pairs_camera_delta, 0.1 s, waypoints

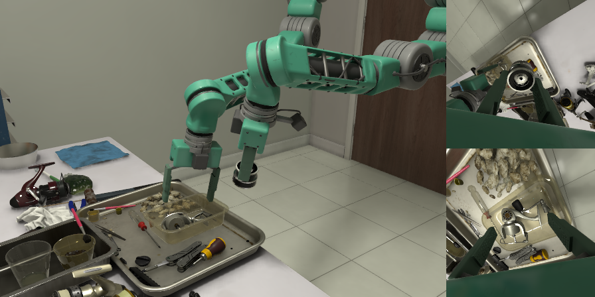R -85 116 1063, -18 92 36, 92 3 39, 104. L 45 44 892, -15 79 60, -18 57 -80, 46. Base. Camera 568, -1 -94 -35

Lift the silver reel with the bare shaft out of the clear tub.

R: position x=-7 y=+18 z=+9 rotation rx=-0.1 ry=+0.0 rz=+0.3 | L: position x=+0 y=+0 z=+0 grip=-9 | base forward=+0 left=+0 turn_left=+0.0
